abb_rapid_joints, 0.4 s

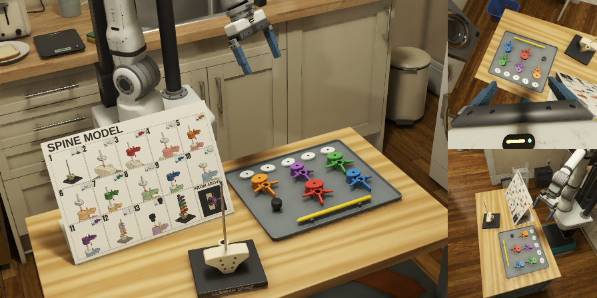R joints -37 -10 115 -7 47 -165, 422 251 1176, 42 21 -88, 44 -90 -1, 110. Torso joints 464. Base. Camera 1803 -378 1893, -79 29 -54, 38 92 -6
MoveAbsJ [-37.3,-9.9,115.3,-6.8,47.0,-165.3], vmax, fine, tool0;
g_MoveTo 110.0;
Set_torso [464.3];
Set_base [0.0,0.0,0.0];

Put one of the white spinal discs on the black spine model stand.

MoveAbsJ [-37.4,-10.0,115.3,-6.9,47.0,-165.2], vmax, fine, tool0;
Set_base [35.1,0.2,-0.2];
